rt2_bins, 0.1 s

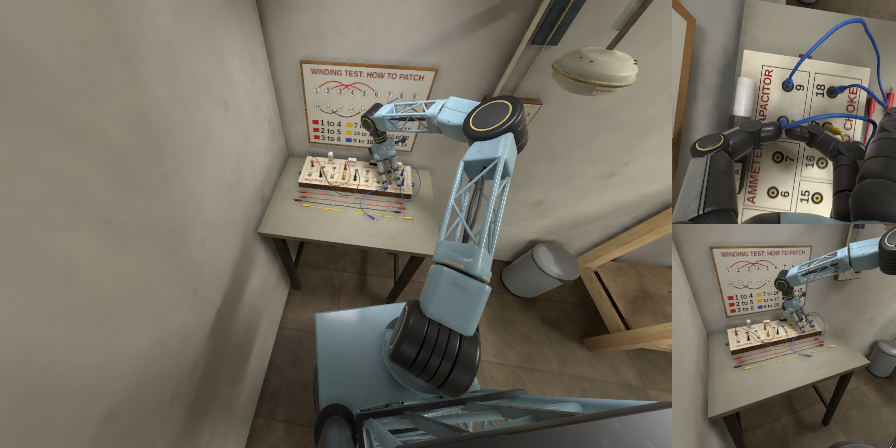R 827 -165 64, -7 -40 -92, -98 17 -1, 3, tips 0 -15 159, 30 125 156, 0 11 160, -30 108 171. Base. Camera 13 195 787, 58 -7 -81, -12 -99 0

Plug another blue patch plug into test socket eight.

0 128 128 125 128 128 128 255 128 128 128 128 128 128 128 128 128 128 128 128 128 128 128
